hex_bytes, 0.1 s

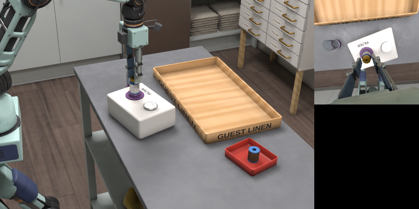R -75 806 1494, -1 100 0, 51 0 -86, 38. Base. Camera 974, 0 53 85, 100 0 0

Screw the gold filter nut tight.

8008008007FF8017F8FFA800800800
